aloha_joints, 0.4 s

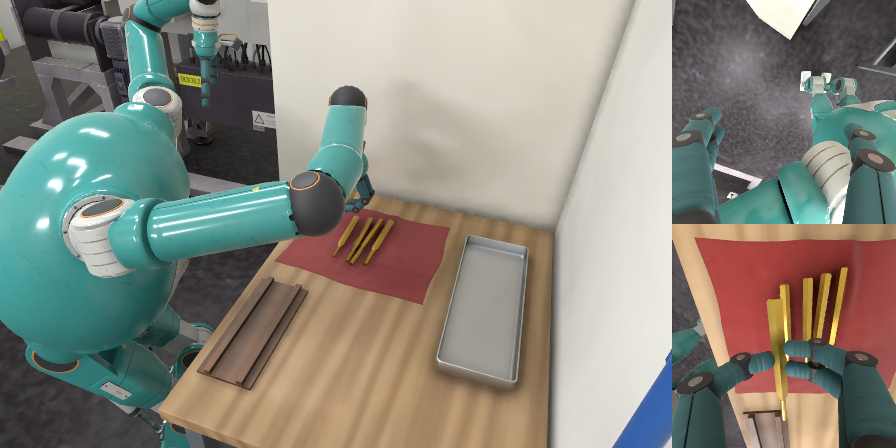R joints 126 44 -76 93 -76 94 -74, 490 -18 960, 0 -1 -100, 87 -50 1, 8, tips 0 -17 130, 12 8 131, -12 8 131. L joints 104 128 -28 133 -30 113 -38, 197 328 1099, -11 -1 -99, 0 -100 1, 126, tips 0 75 145, 12 -74 147, -12 -74 147. Torso joints 383. Base. Camera 340 -891 1583, 12 79 -60, 99 -14 1
[1.809, 2.236, -0.491, 2.330, -0.524, 1.969, -0.670, 1.00, 0.000, 0.075, 0.145, 0.012, -0.074, 0.147, -0.012, -0.074, 0.147, 2.191, 0.776, -1.318, 1.621, -1.326, 1.641, -1.285, 0.07, 0.000, -0.017, 0.130, 0.012, 0.008, 0.131, -0.012, 0.008, 0.131, 0.383, 0.000, 0.000, 0.000]

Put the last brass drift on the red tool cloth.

[1.810, 2.237, -0.492, 2.330, -0.524, 1.969, -0.671, 1.00, 0.000, 0.075, 0.145, 0.012, -0.074, 0.147, -0.012, -0.074, 0.147, 2.131, 0.722, -1.349, 1.503, -1.395, 1.592, -1.374, 0.00, 0.000, -0.008, 0.123, 0.012, 0.000, 0.127, -0.012, 0.000, 0.126, 0.384, 0.000, 0.000, 0.000]
